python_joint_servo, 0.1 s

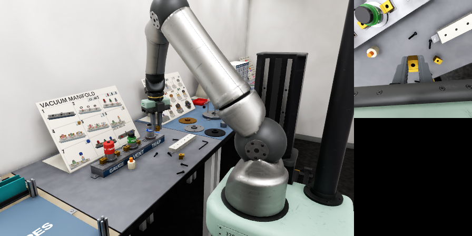R joints 83 36 -42 103 30 53 -24, -174 -465 143, 0 -1 -100, -91 41 0, 17. Torso joints 513. Base. Camera 582 109 494, -81 -50 -31, -53 85 -1
arm.servo_j([1.456, 0.621, -0.734, 1.793, 0.516, 0.926, -0.419])
arm.gripper.move(0.017)
torso.move(0.513)
base.move(0.000, 0.000, 0.000)

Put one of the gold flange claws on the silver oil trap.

arm.servo_j([1.526, 0.751, -0.790, 1.592, 0.597, 1.050, -0.143])
arm.gripper.move(0.000)
